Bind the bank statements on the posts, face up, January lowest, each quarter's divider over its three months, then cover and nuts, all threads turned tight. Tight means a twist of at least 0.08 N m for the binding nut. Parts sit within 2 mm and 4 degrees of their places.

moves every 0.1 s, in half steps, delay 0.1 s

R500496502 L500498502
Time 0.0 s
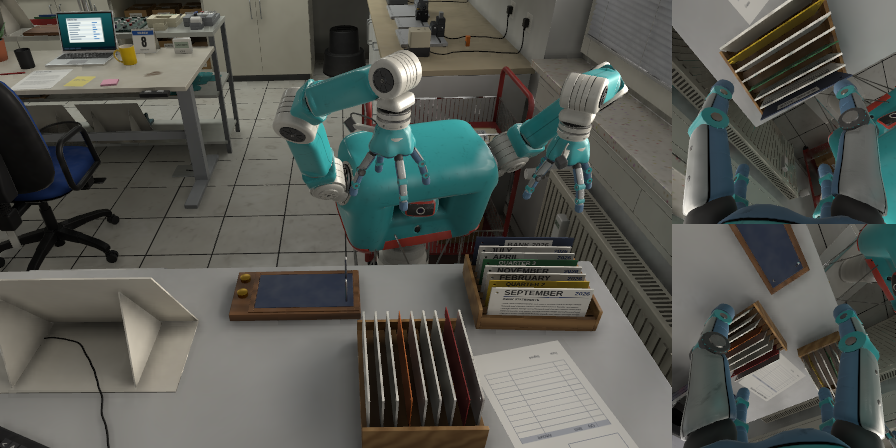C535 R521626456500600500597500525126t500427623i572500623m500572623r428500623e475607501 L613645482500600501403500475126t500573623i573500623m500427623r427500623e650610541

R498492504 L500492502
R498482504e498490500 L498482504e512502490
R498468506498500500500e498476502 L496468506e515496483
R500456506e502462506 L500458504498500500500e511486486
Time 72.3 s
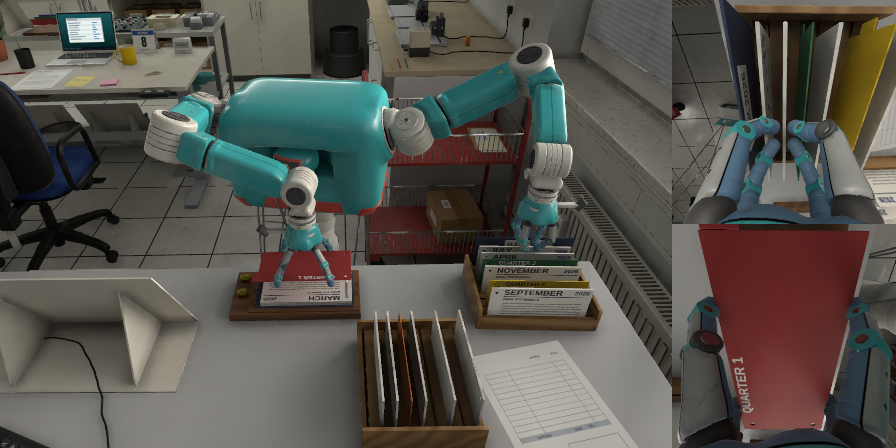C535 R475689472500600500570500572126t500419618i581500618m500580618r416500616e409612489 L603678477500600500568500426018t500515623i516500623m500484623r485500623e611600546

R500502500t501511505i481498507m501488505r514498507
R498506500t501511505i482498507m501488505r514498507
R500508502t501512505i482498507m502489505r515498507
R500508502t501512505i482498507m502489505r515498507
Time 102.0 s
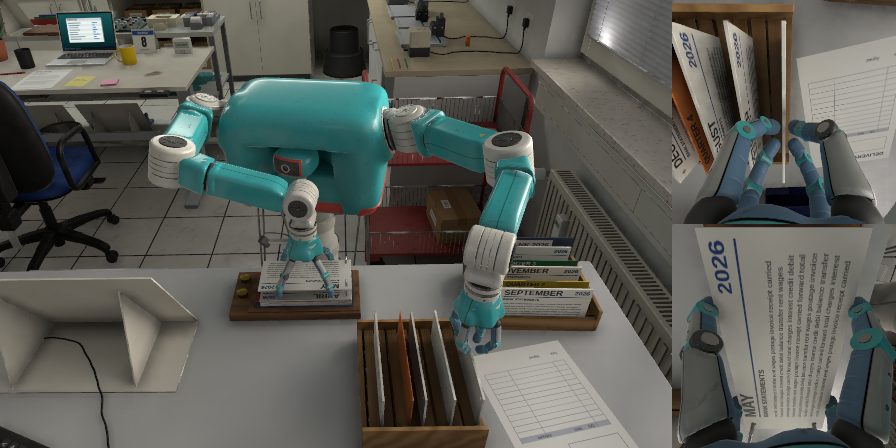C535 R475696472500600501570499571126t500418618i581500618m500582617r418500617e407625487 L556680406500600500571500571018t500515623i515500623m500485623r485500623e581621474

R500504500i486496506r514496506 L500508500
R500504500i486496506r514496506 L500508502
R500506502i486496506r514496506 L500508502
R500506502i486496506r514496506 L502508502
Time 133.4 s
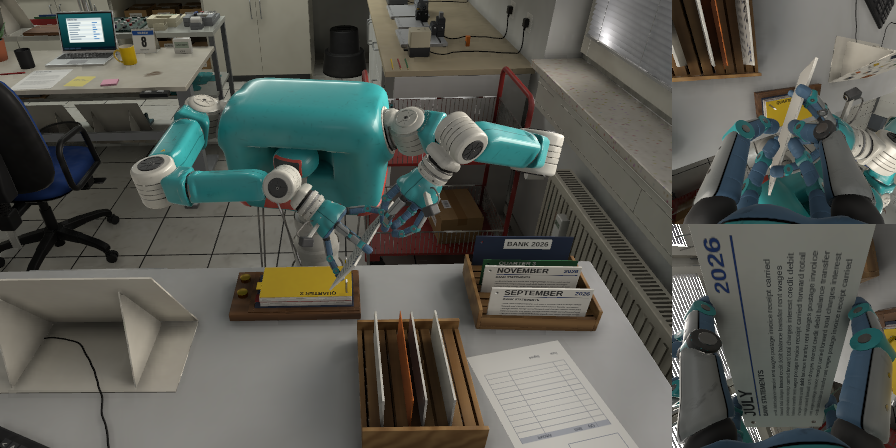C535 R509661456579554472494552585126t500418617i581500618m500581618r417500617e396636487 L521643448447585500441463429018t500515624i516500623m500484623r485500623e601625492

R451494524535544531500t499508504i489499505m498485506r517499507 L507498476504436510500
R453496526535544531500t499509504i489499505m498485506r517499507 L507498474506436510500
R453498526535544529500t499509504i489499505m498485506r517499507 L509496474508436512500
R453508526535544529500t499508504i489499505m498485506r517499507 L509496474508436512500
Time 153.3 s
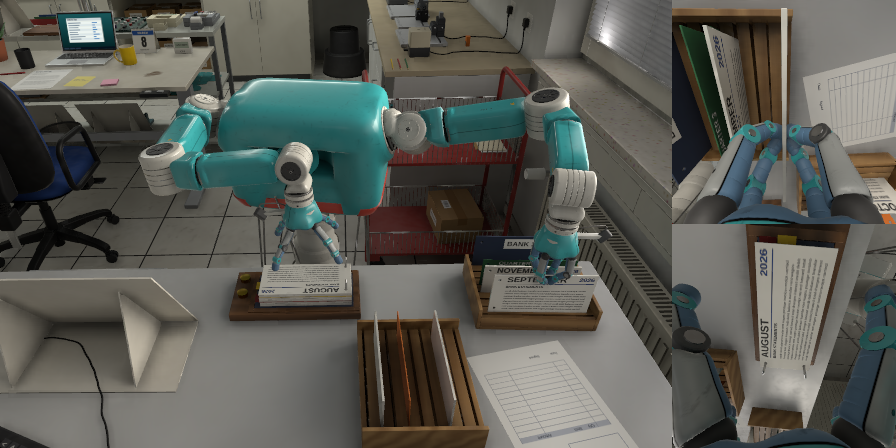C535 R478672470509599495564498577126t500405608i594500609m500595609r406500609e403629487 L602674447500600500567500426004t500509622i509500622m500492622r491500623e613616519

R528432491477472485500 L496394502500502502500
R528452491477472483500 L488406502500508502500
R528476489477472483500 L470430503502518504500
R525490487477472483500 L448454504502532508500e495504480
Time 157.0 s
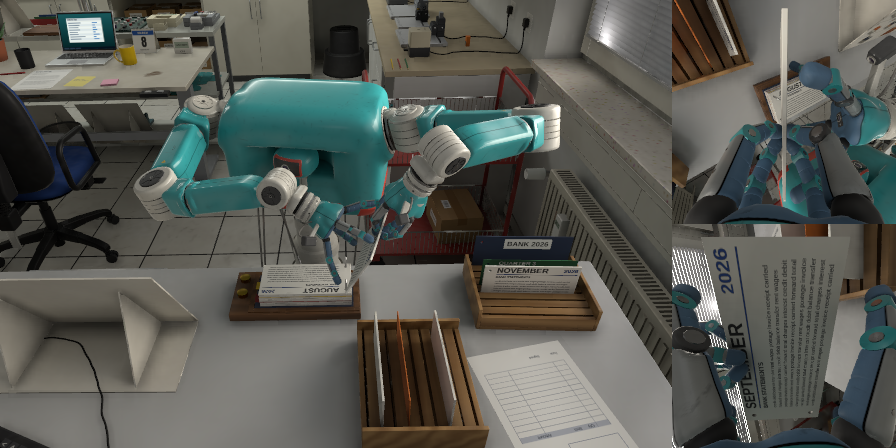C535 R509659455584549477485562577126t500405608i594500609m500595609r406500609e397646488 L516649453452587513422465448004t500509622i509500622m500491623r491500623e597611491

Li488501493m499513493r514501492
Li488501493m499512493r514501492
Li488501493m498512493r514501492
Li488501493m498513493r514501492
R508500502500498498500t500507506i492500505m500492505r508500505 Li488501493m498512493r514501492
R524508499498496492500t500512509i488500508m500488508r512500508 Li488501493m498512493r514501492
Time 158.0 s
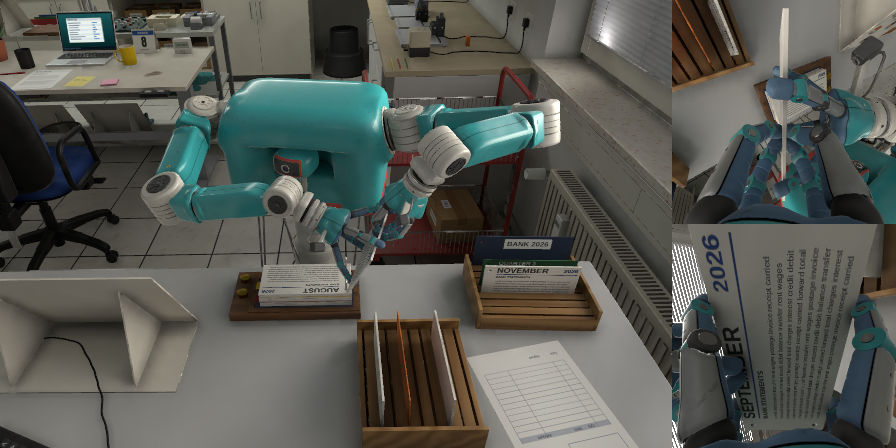C535 R513660454587544477487564576126t500416616i584500617m500584616r415500616e400649488 L516649453452587513422465448004t500509622i509500622m500491623r491500623e597610492

Rt500506503i491500504m500492504r511500505 Li488501493m498513493r514501492
Rt500512506i487500505m500489504r519500508 Lt500491494i488501493m498513493r514501492
Rm500488505 Li488501493m498513493r514501492
Rr516500507 Li488501493m498513493r514501492
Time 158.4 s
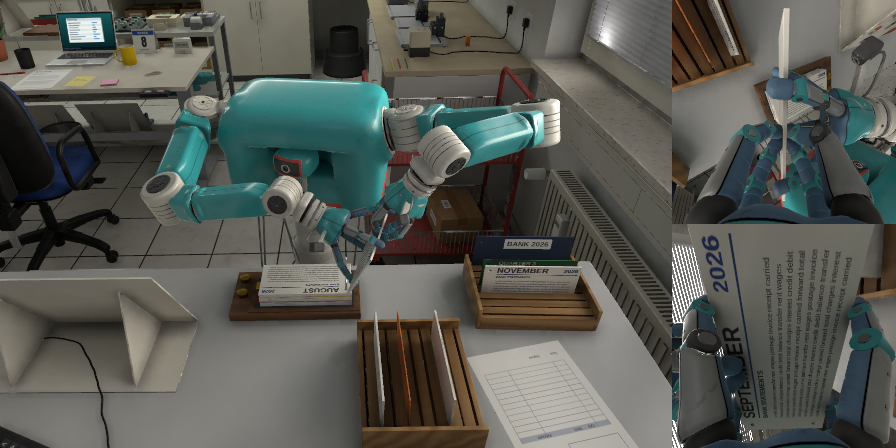C535 R513660454587544477487564576126t500417617i581500618m500582617r418500616e400649488 L516649453452587513422465448005t500509622i509500622m500491623r491500623e597610492

Li488501493m498513493r514501492
Li488501493m498513493r514501492
Li488501493m498513493r514501492
Lt500495498i493501497m499507497r508501496
L500492502t500499500i499500500m500501500r501500500
L502488502t500501500i501500500m500499500r499500500
R502500502 L504488502t500503499i502500499m500498499r497500499
L506486502i502500499m500498499
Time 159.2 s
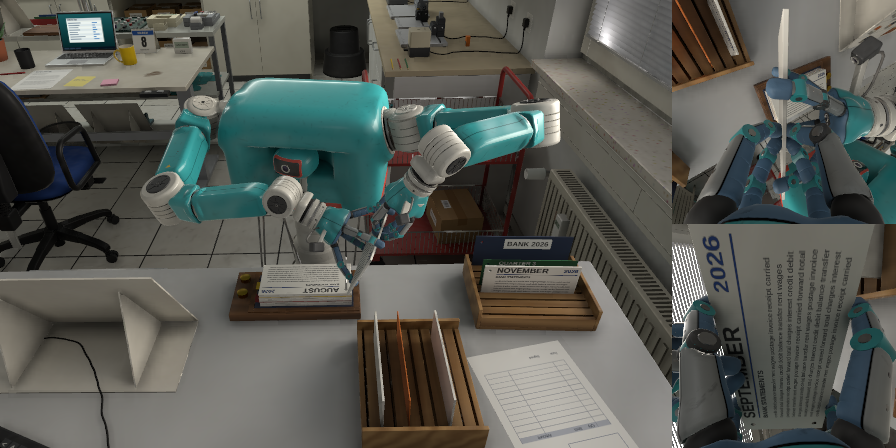C535 R513660454587544477487564576126t500417617i581500618m500582617r418500616e400649488 L516649453452587513422465448007t500510623i511500623m500489624r490500623e597610492

L510478500r498500500
R498496502502502502500 L520476501502494500500t500500501
R494496506506506506500i488499505m499490504r515499507 L536480507504484500500t500499500
R484494511510514510500 L555486514508470500500t500501501i501500500m500499500r498500500
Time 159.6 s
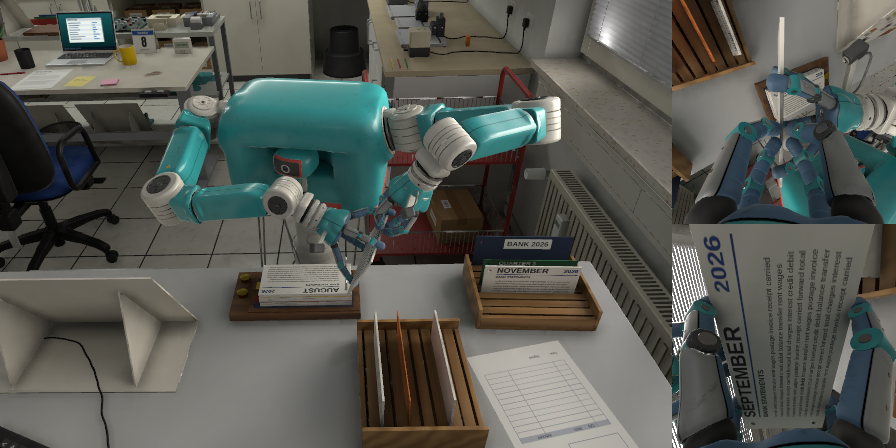C535 R513661454586545477488563576126t500418617i581500618m500582617r418500617e400649488 L519645452452587513423465446012t500513622i513500622m500487623r488500623e598609494

R473494515519524515500i487499505r515499506 L575492521512456498500m500498500
R463492520525534521500i487499506r515499507 L589498524516446495500t500502501i502500501
R457492524531540525500i487499506r515499507 L597498528518440493500
R455494526533544527500i487499505r515499506 L601498530518438491500
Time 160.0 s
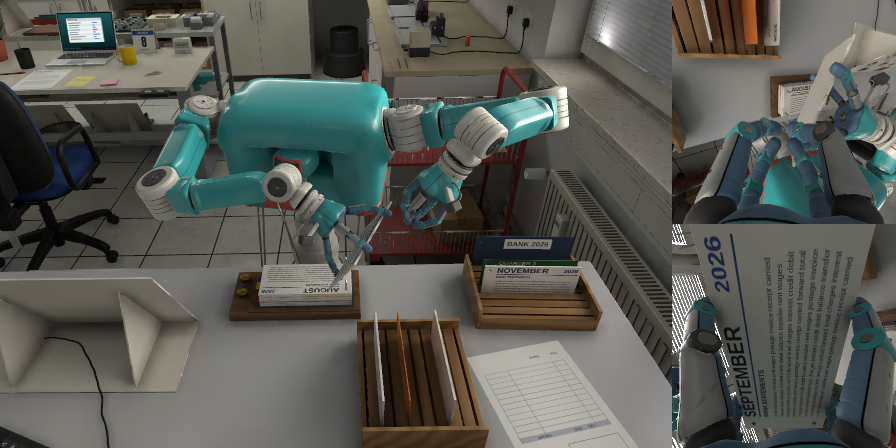C535 R509661456579555472493553584126t500418617i581500617m500582617r418500617e398644487 L532644455451587506439471426014t500513623i513500622m500486623r486500623e607608508

R453494526535546529500i487499505r515499506e510442496 L601498530518438489500t500501500
R453496524535546529500i487499505r515499506e514444497 L601502528520438487500
R451498524537544529500i487499506r515499506 L601512528519440483500
R453508524537544529500i487499506r514499506 L599530526517440481500
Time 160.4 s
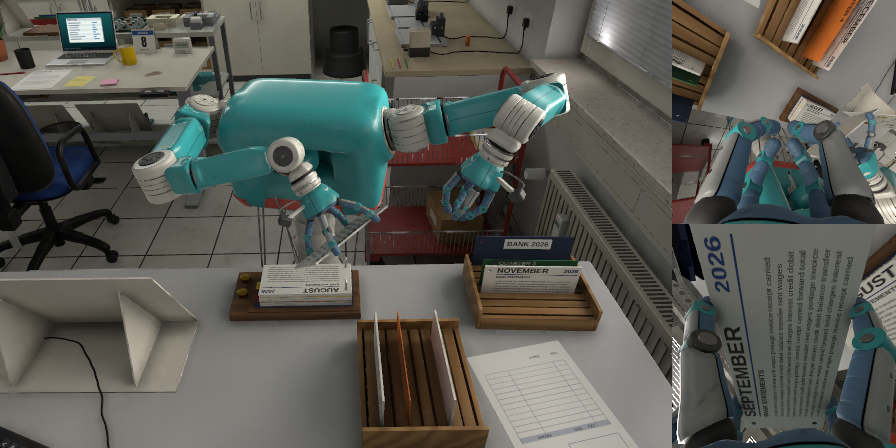C535 R497661462551579467518528594126t500418617i581500617m500582617r418500617e399633487 L557644461458591495485487402016t500514623i514500623m500485623r486500623e613608527

R453524524535544529500i487499506r514499506 L599554526517440479500
R455540524535544529500i487499506r514499506 L599574526519440477500e504506548
R453558522535544529500i487499506r514499506 L599588526519442475500
R455570518533540527500i487499506r514499506 L595592524517446475500
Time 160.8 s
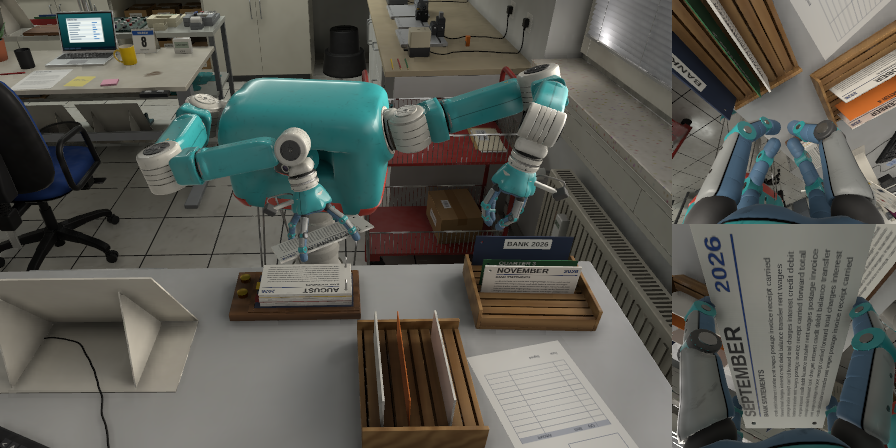C535 R485667467523595479546508588126t500418617i581500617m500582617r418500617e403629487 L580656466476597492530500405016t500515623i514500623m500485623r486500623e614609539

R463572516529534523500i487499506r514499506 L585586523515450475500
R473564513521528517500i487499506r514499506 L569568517511460478500
R482552509512518512500i487499506r514499506 L549544512507474484500
R490536504506508506500i487499506r514499506 L526522507504486492500
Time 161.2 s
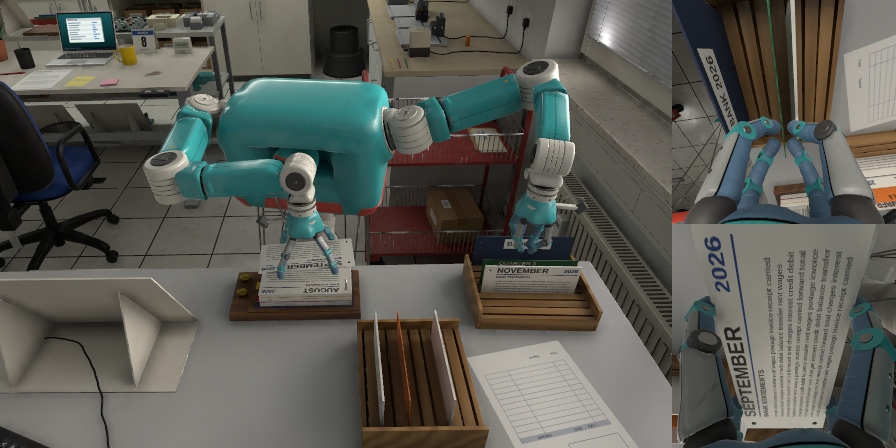C535 R477683471503600497568500574126t500418617i582500617m500582617r418500617e405636487 L599675471496600498563501422016t500515623i514500623m500485623r486500623e614608542

R496518502i487498506r514498506 L510508504502494496500
R500506502i487498506r514498506
Ri487498506r514498506
Ri487498506r514498506
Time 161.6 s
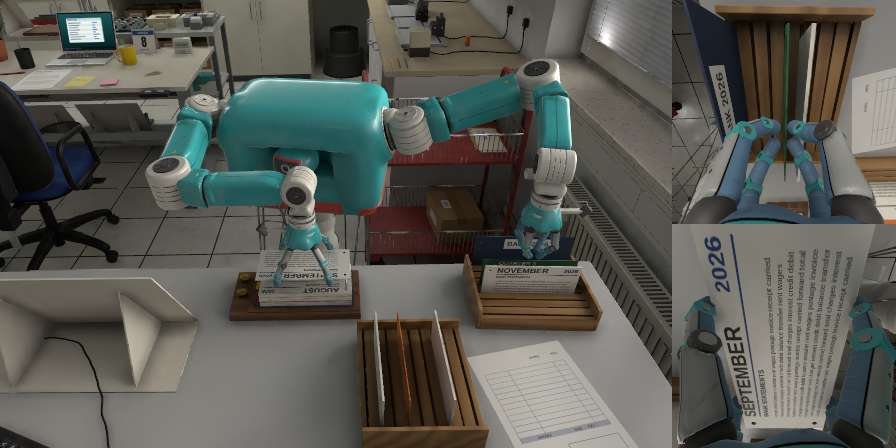C535 R475688472501600500570500571126t500418617i582500617m500582617r418500617e405638487 L603678471500600500568500427016t500515623i514500623m500485623r486500623e614608541

Ri486498506r514498506
Ri486498506r514498506
Ri486498506r514498506
R502498500i487498506r514498506
R504500498502500500500i487498506r514498506
R504500498i487498506r514498506
R502500498500500498500i486498506r514498506
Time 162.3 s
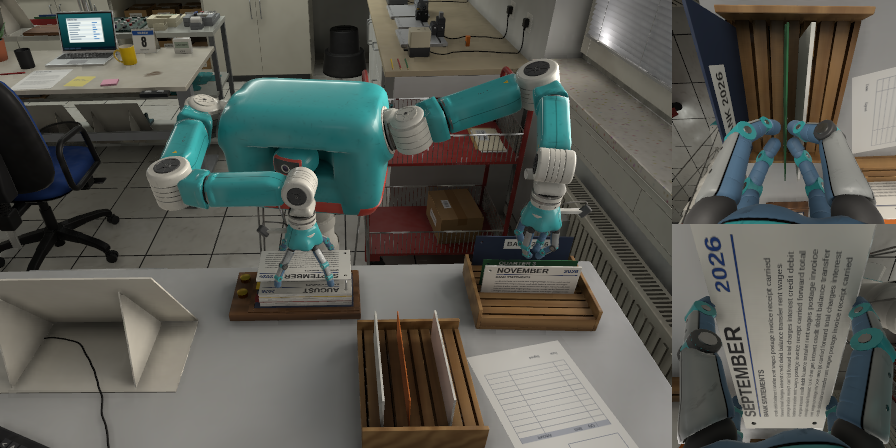C535 R476689472501600500570499571126t500418617i582500617m500582617r418500617e405639487 L603678471500600500568500426016t500515623i514500623m500485623r486500623e614608541

Ri486498506r514498506
R500500502i486498506r514498506
R500504502i486498506m501489505r514498506
R500506502i486498506m501489505r514498506
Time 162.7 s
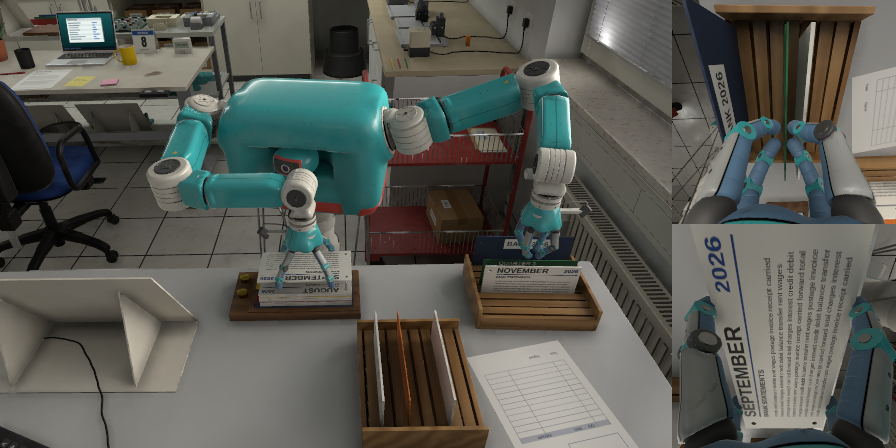C535 R476689471502600501570498571126t500418617i582500618m500582617r418500617e405639487 L603678471500600500568500426016t500515623i514500623m500485623r486500623e614608541

R500508500i486498506m501489505r514498506 L500502500
R500508500i486498506m501489505r514498506 L498506500
R500506502i486498506m501489505r514498506 L498508498500502500500
R500504502i486498506m501489505r514498506 L500508498
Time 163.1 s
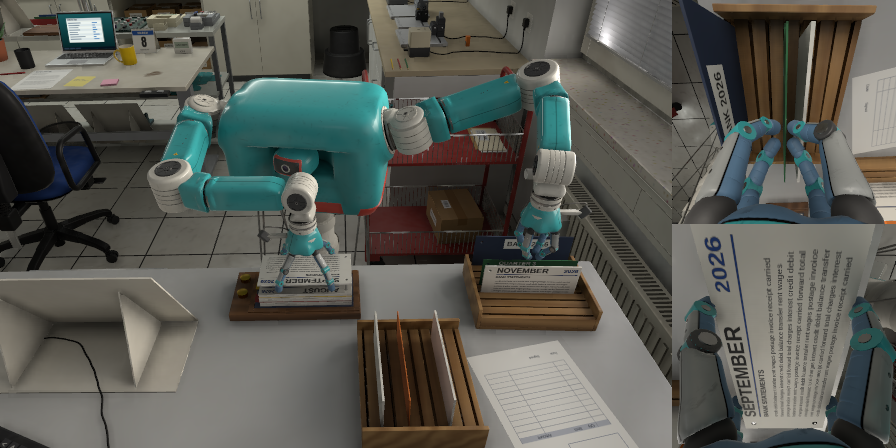C535 R476692471501600501570499571126t500418617i582500618m500582617r418500617e405640487 L603679471500600500568500426016t500515623i514500623m500485623r486500623e614608541

R500506502i486498506m501489505r514498506 L500508500
R500506502i486498506m501489505r514498506 L500508500
R500506502i486498506m501489505r514498506 L500508500
R500506500i486498506m501489505r514498506 L500508500
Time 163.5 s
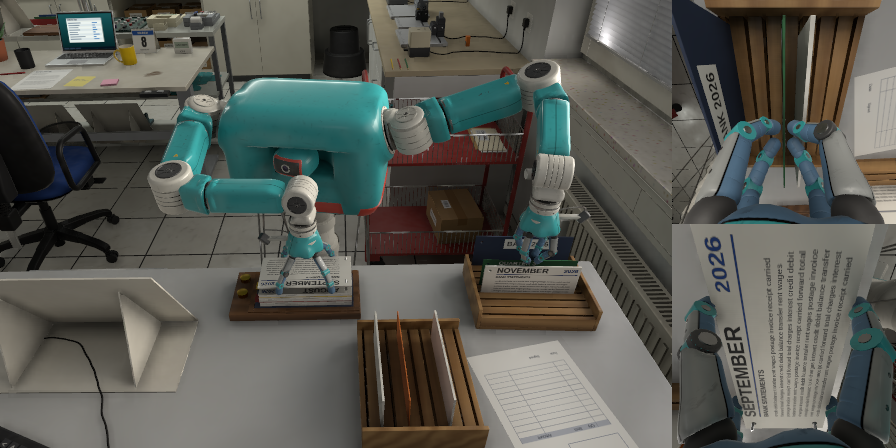C535 R476693471502600501570499571126t500418617i582500618m500582617r418500617e405641487 L602681471500600500567500426016t500515623i514500623m500485623r486500623e614608540

R500506500i486498506m501489505r514498506 L500508502
R500506502i486498506m501489505r514498506 L500508502
R500508502i486498506m501489505r514498506 L500506502
R500508502i486498506m501489505r514498506
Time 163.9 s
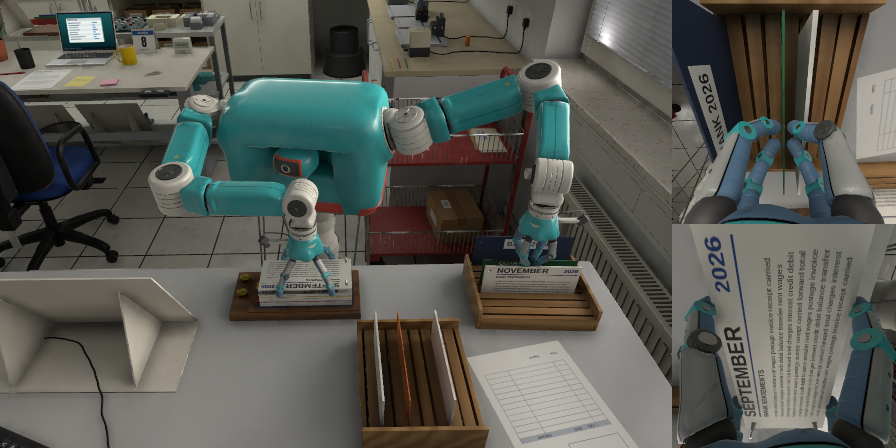C535 R476695471502600501570498571126t500418617i582500618m500582617r418500617e405643487 L602684471500600500567500426016t500515623i514500623m500485623r486500623e614608539

R500506500i486498506m501489505r514498506 L500500502
R500504500i486498506m501489505r514498506 Lr499500501
Rt501509504i486498506m501489505r513498506
Rt501509504i486498506m501489505r513498506 L500498500
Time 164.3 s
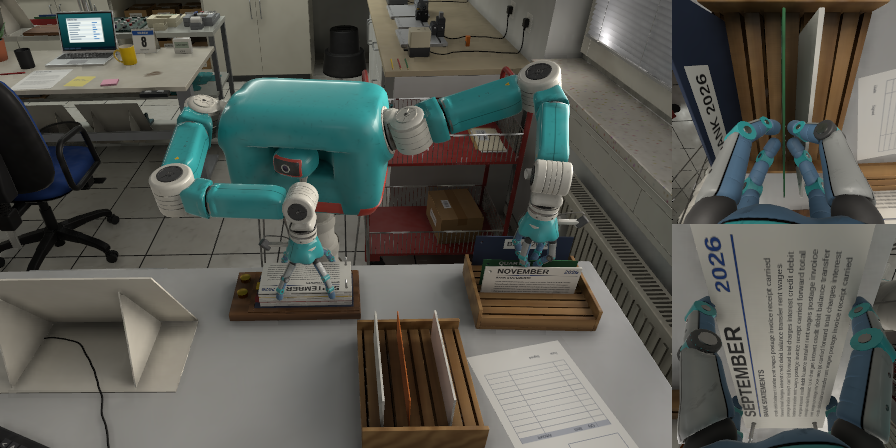C535 R476697471501600501570499571126t500418617i582500618m500582617r418500617e405644487 L602684471500600500567500426016t500515623i514500623m500485623r486500623e614608539

Rt501509504i486498506m501489505r514498506
Rt501509504i486498506m501489505r514498506
Rt501509504i486498506m501489505r514498506
Rt501509504i486498506m501489505r514498506
Rt501509504i486498506m501489505r514498506 L500500500
Rt501509504i486498506m501489505r514498506
Rt501509504i486498506m501489505r514498506 Lr499500500
Rt501509504i486498506m501489505r514498506
Rt501509504i486498506m502489505r514498506
R502496502t500505503i492499504m501494503r508499504 Lt500495500i495500500m500504500r504500500
R502492502t500501500i499500500m500499500r501500500
R500490502t500499499i501500499m500501499r499500499 Lt500495500i495500500m500505500r504500500
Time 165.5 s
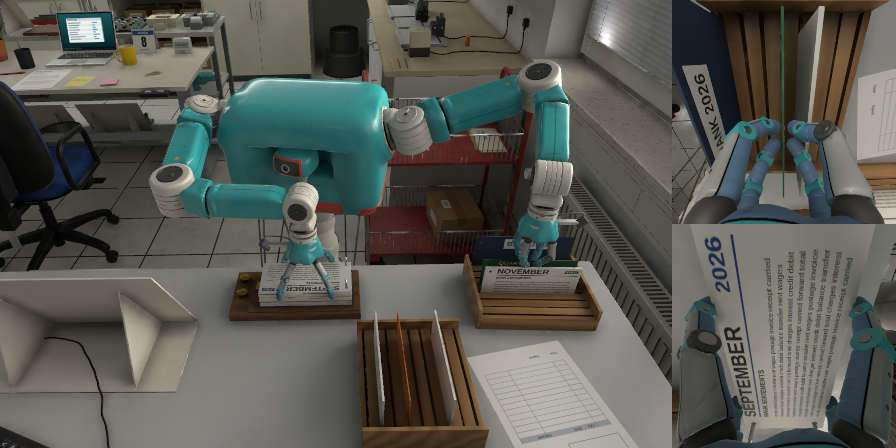C535 R476697471501600501570499571126t500418617i582500617m500582617r418500617e405644487 L602684471500600500567500426014t500514623i514500623m500486623r487500623e614608539

R500490500t500498498i502500498m500503498r498500498 Lt500495500i494500500m500505500r505500500
R500488500t500497498i503500498m500504498r497500498 Lt500495500i494500500m500505500
R500480502t500493494i509500494m500508495r492500495 Lt500501500i499500499m500503500r505500500
R500464502t500490492i512500492m500510494r490500494 L500496502t500496498i494500496m500505497r505500497
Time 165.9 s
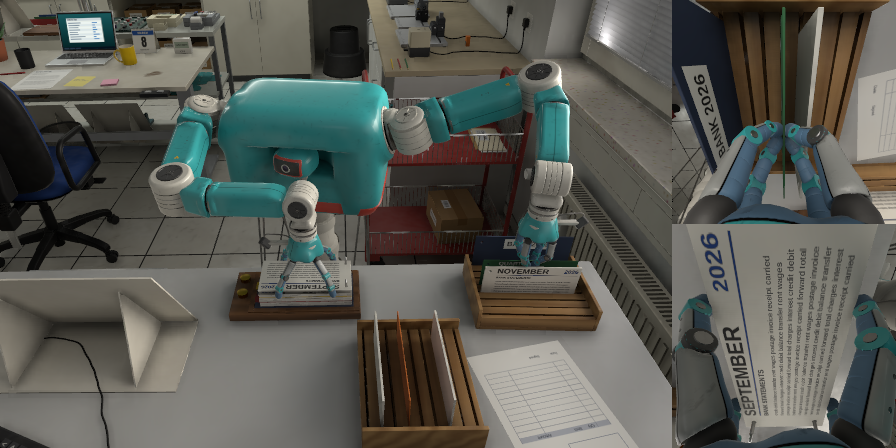C535 R476696471502600501570498571126t500416615i584500616m500585615r416500615e405643487 L602685471500600500567500426005t500509624i509500624m500490624r490500623e614608539

R502444500t500492494i509500494 L500492502t500492495i488500492m500511493r510500493
R504424500498496498500i504500497 L500476500t500488493i483500490m500515490r514500490
R508410498492490494500 L500452500t500490494i485500491
R516404495488484490500r499500499 L500428502m500513492r513500492
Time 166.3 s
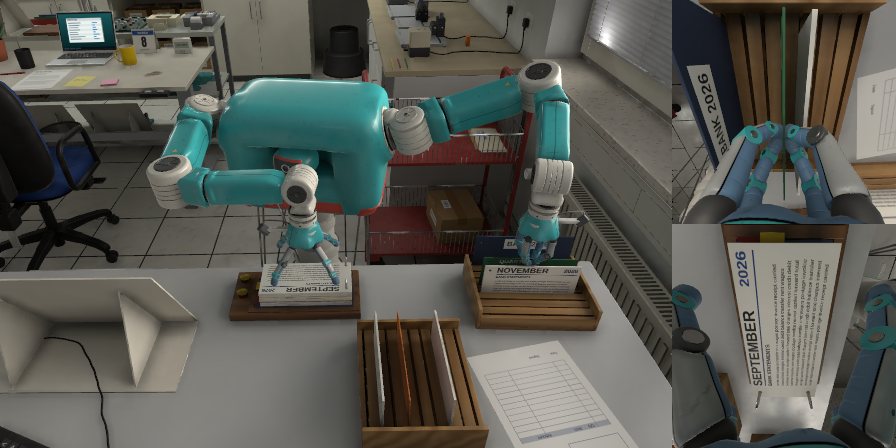C535 R477684471502600500569499572126t500406608i595500609m500595609r406500609e405636487 L602683471500600500567500426002t500508623i508500623m500492623r492500622e614608539

R522404493483478487500 L500406504e501502518
R524414491479474485500 L500394502e500504510
R526436491479472485500 L496396502500502502500e500502500
R528458489479472483500 L486410499502508504500
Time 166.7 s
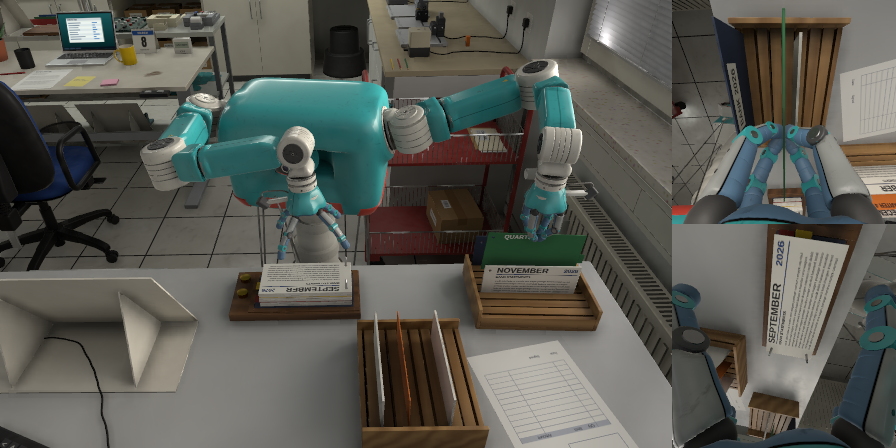C535 R480666469511599490559502580126t500405608i594500609m500595609r406500609e405626487 L602667471500600500567500426002t500507623i508500623m500492622r493500622e614608542

R527478487477472483500 L470434493502520506500
R525492487477472483500 L445460488500534508500
R526498489477472481500 L421480483501546514500
R528498489477470481500 L407492478501556516500
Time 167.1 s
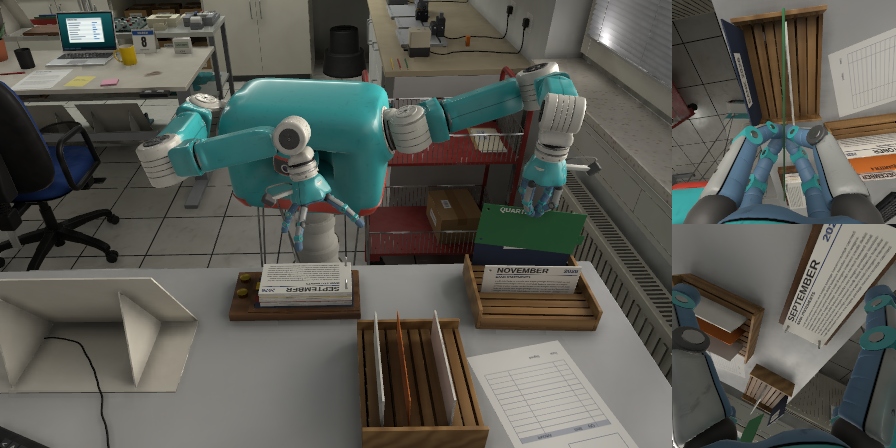C535 R487659465528593476539511591126t500405608i594500609m500595609r406500609e403625487 L595649469496600501555503417002t500507623i508500623m500492622r493500622e614608538

R527500487479470483500 L401496476497562518500
R527500487479472483500 L397498476495564520500
R526500489477472483500 L395498478493562522500
R526498489477472483500 L395498476491562522500
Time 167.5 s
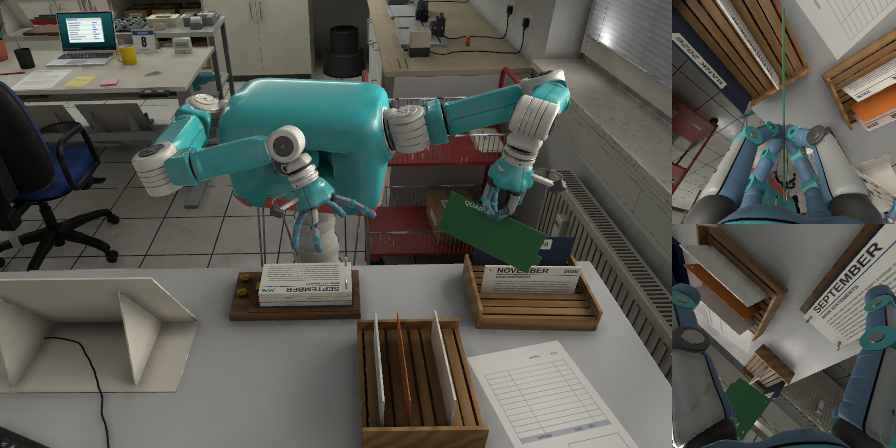C535 R494659462546584470521523595126t500405608i594500609m500595609r406500609e400631487 L573648464484599504512507401002t500507623i508500623m500492622r493500622e613608527

R525498487477472483500 L397498476489562522500
R527500487477470481500 L397498476487560523500
R527500487477470481500 L397498478485560523500e475502435
R527500487479472483500 L397496478483558523500e471500437
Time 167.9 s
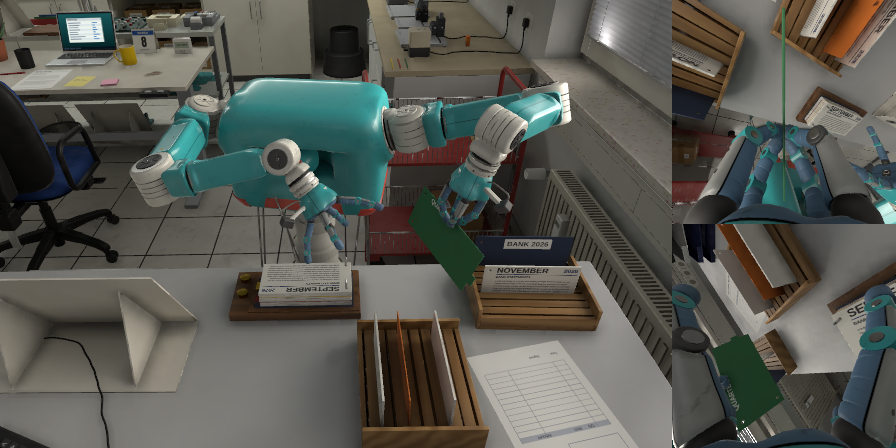C535 R500659459563571468503539592126t500405608i594500609m500595609r406500609e397637487 L550648459470595508465497406002t500507623i508500623m500492622r493500622e609610512

R528500489479472483500 L397496476481558525500
R526500489479472483500 L405498478481554525500
R524498489481476485500 L417498481481546521500
R520498491484480489500 L437496486483534517500
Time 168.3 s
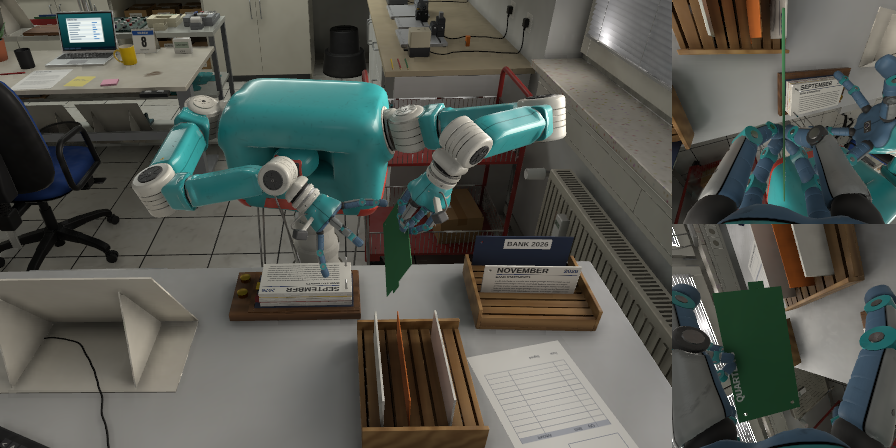C535 R506659456578557473490554584126t500405608i594500609m500595609r406500609e397644488 L527648455458590513431477432002t500507623i508500623m500492622r493500622e602611497

R512496496490486492500 L462498494490520510500t500490494i486501492r513501493
R506498498496494494500 L480498499494510506500
R502498502498498498500 Li486501492r513501492
hold
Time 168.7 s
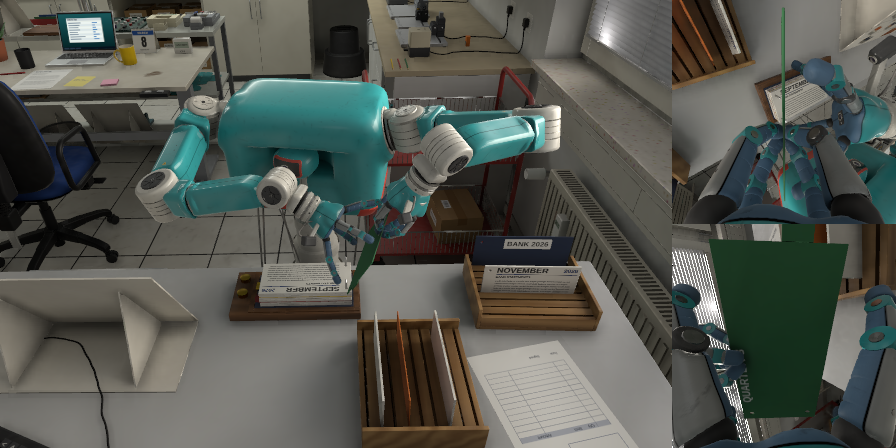C535 R509659454584549477486561578126t500405608i594500609m500595609r406500609e397648488 L517648453452587513422465448002t500507623i508500623m500492622r492500622e598613491

R500496502
Li486501492r513501492
R508500500500500498500t500508507i492500505m500493504r508500505 Li486501492r513501492
R522508497502500492500t500512510i488500509m500489508r512500509 Li486501492m500512493r513501492
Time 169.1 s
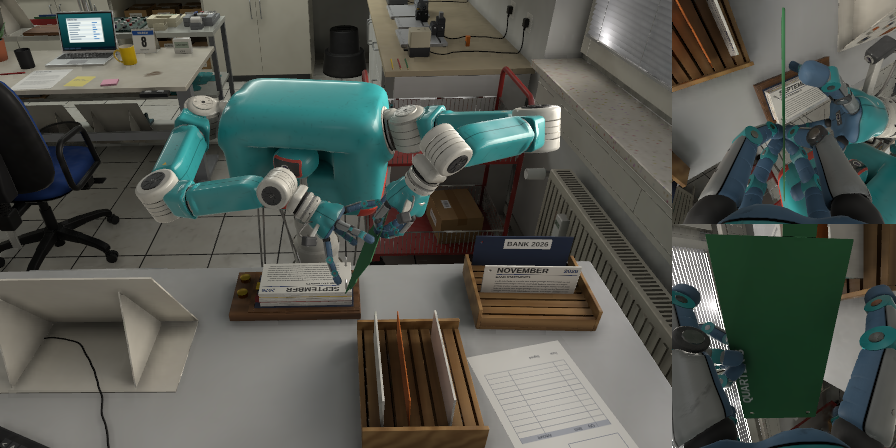C535 R509659455584549477485561578126t500405608i594500609m500595609r406500609e397647488 L517648453452587513422464448002t500507623i508500623m500492622r493500622e598613491

R528512495502500492500t500512509i488500508m500489507r512500508 Li486501492r513501492
Rt500513509i487500508m500490507r512500508 Li486501492r513501492
Rt500500499i494500503m500488507r501500500 Li486501492r513501492
R500500502500500500500t500503501i494500503m500495503r506500503 L498494502i486501492r513501492
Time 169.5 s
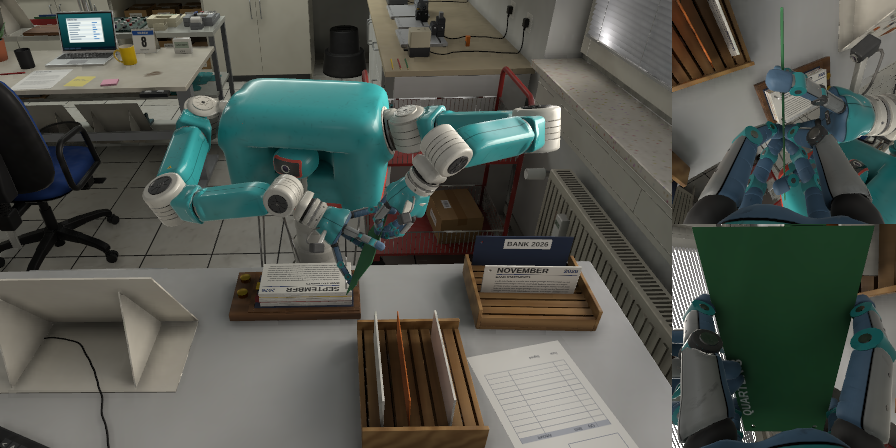C535 R513660453586546477488561578126t500416616i584500617m500585616r415500616e401650488 L517649453452587513422465448002t500507623i508500623m500492622r493500622e598613491

R502500502t500507503i489500505m500491504r512500506 Li486502492r513502492
Rt500513506i485500506m500487505r520500509 Li486502492r513502492
Li486502492r513502492
Li486502492r513502492
Rt500510505i485499506r517499507 Li486502492r513502492
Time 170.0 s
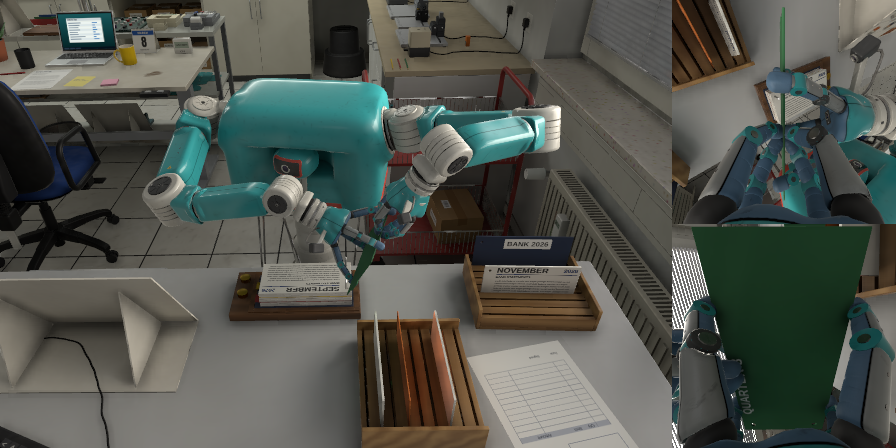C535 R513660453586545477488562578126t500418617i581500618m500582617r417500617e401650488 L517649452452587513422465448002t500507623i508500623m500492622r493500622e598613491

Ri485499506r517499507 Li486502492r513502492
Li486502492r513502492
Lt500494497i492501496m500507496r507501496
L500492502t500499500i499500500m500501500r501500500
Ri486499506r516499507 L502490502t500501500i501500500m500499500r499500500
Ri486499506m499489505r516499507 L502488500t500503500i502500500m500498500r498500500
Ri486499506m499489505r517499507 L506484500t500504499i503500499m500497499r497500499
Ri485498506m499489505r517498507 L510478500t500506500i505500499m500495499r495500500
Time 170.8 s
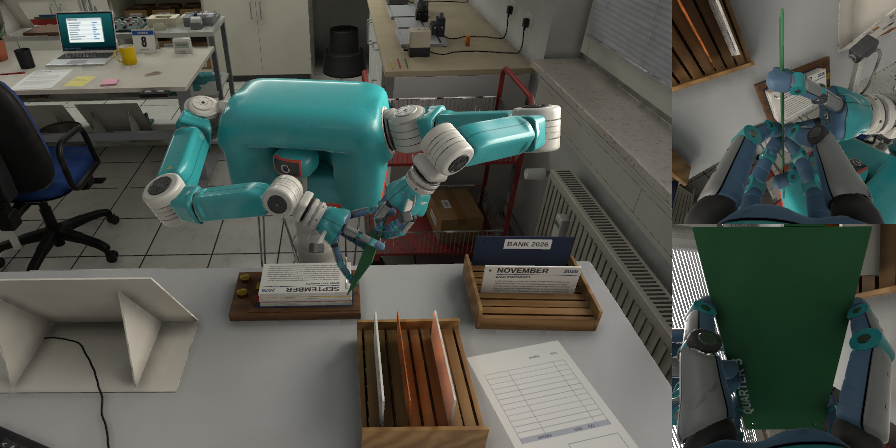C535 R513660453586545477488562578126t500418617i581500618m500582617r417500617e401650488 L517648452452587513422465448005t500509623i510500624m500490623r491500623e598613492

R498498504502502502500i485498506m499489505r516498507 L514476497500494500500i505500498m500495499r495500500
R494496506506506504500i485498506m499489505r516498507 L514480493500484502500i504500499m500497500
R484494511510514510500t500510505i485498506m499489505r516498507 L514486487500472506500i502500500r497500500
R473494515519526517500i485498506m499489505r516498507 L515492483502458508500t500501500i500500501r498500501
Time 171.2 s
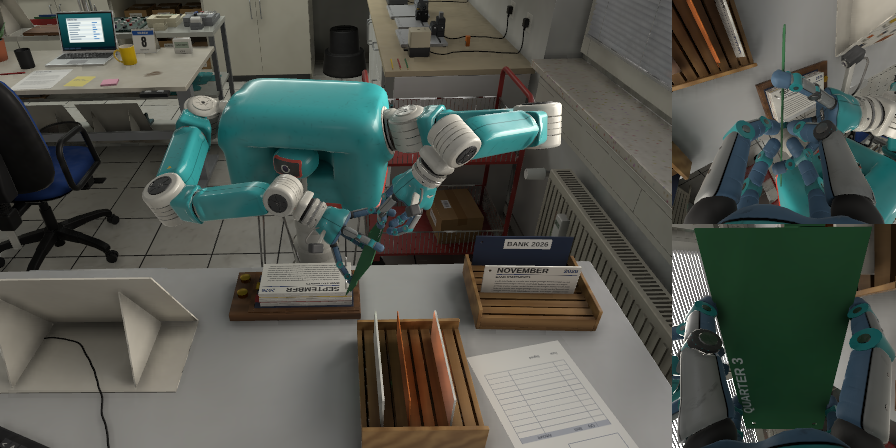C535 R513661454585547477489560580126t500418617i581500618m500582617r418500617e400650488 L520644451450586510426464444017t500515623i515500622m500485622r486500622e599611493

R463494520525534523500i485498506m499489505r516498507 L517498479502446508500
R455494524531540525500i485498506r516498507 L517498477502438508500
R453494526533544527500i485498506r516498507 L515498477504436510500
R451494526535546531500i485498506r516498506 L515498475504436510500
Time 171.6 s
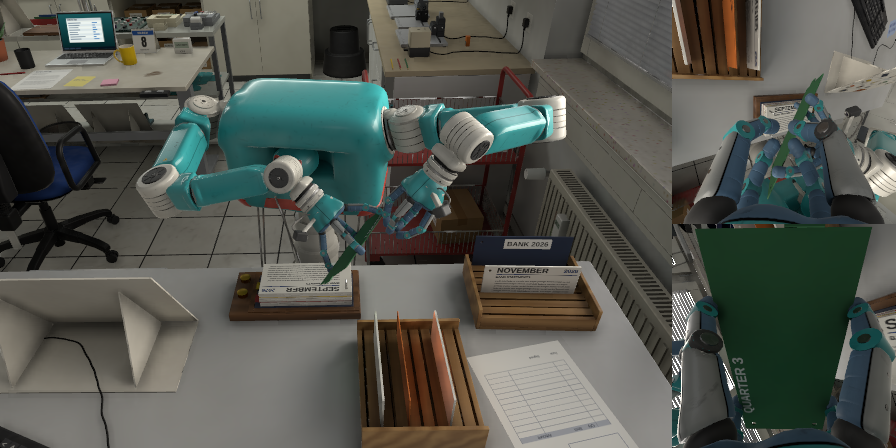C535 R505661458570564469501543590126t500418618i581500618m500582617r418500617e399643487 L523643446445583491455462419018t500516623i516500623m500484623r484500623e603611500

R451494526535544531500i485498506r516498506 L517498473506436510500
R453498526535544529500i485498506r516498506 L515496475508438510500e505486518
R453510524535546529500i485498506r515498506 L513498475508438510500e502490510
R453526524535544531500i485498506r515498506 L515496473508436510500e500496502
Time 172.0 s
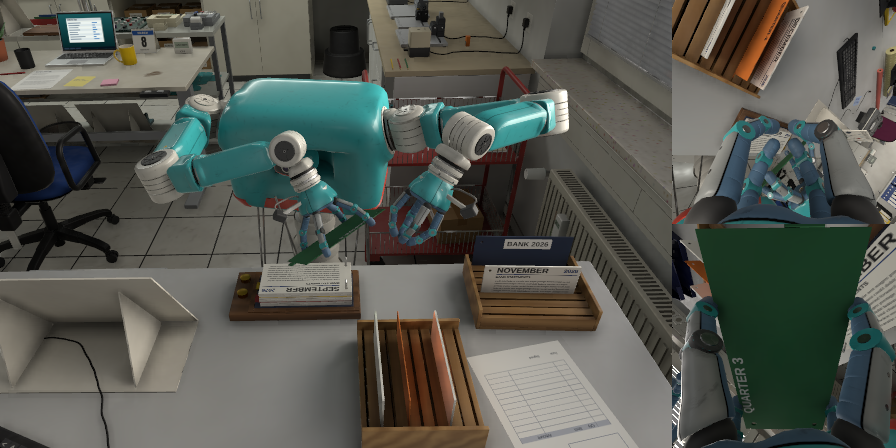C535 R493661463543585470527520594126t500418618i581500618m500582617r418500617e401633487 L526643439449580470500465406018t500516623i516500623m500484623r484500623e606609505

R453544524535544531500i485498507r515498507 L517498473512436512500
R453560524535544529500i485498507r515498507 L513498473512438512500
R455570520533540525500i484498507r515498507 L513496473512436510500
R463572516527532521500i484498507r516498507 L513496473514436509500
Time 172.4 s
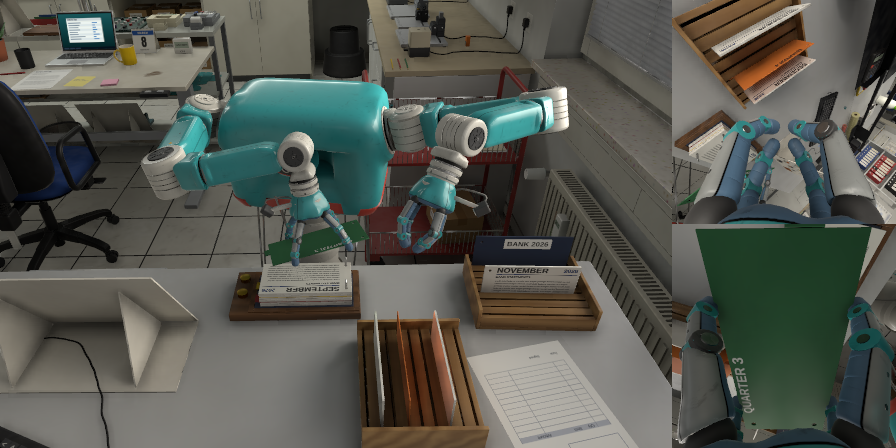C535 R482671469514598486555504583126t500418618i581500618m500582617r418500617e405632486 L530643432461580454546474415018t500516623i516500623m500484623r484500623e605608504

R475566513519522517500i484498506r516498507 L513496473516438511500
R486552509510514510500i484497506r516498507 L515496473518438511500
R494534504504506504500i484497506m500490505r516497507 L515496473518438509500
R496518502502502502500i484497506r516497506 L513496473518440509500e471490465
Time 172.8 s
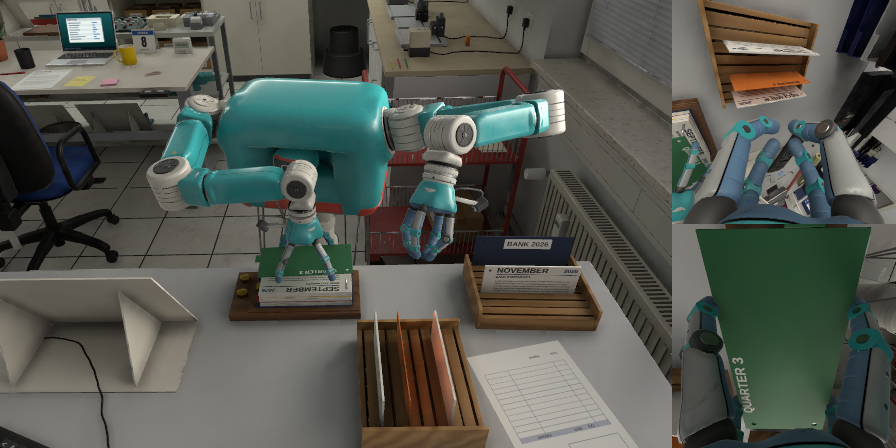C535 R476686472501600500570500572126t500418618i581500618m500582617r418500617e405639487 L533643426478584450582488444018t500516623i516500623m500484623r484500623e600607498

Ri484497506r516497506 L513498471520440511500e467488465
R502498502i484497506m500489505r515497506 L515500471522440511500e465492463
Ri484497506r515497506 L515510471522440509500e465496463
Ri484497506r515497506 L515528471522442509500
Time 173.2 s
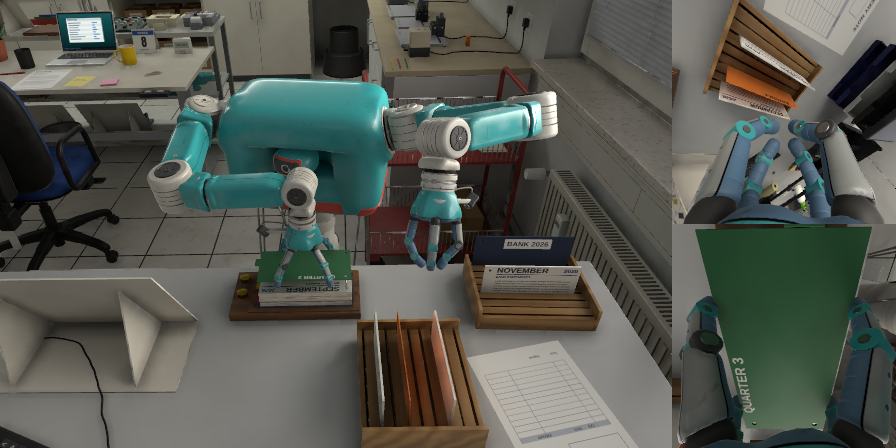C535 R475689472500600501570499571126t500418618i581500618m500583617r419500618e405641487 L537643419494591458599500486018t500516623i516500623m500484623r484500623e593605490

R500498502i484497506r515497506 L515552471524442511500
Ri484497506r515497506 L515576469526442511500
Rt500511504i484497506r514497506 L515590469526442511500
Ri484497507r514497506 L515592471526444509500
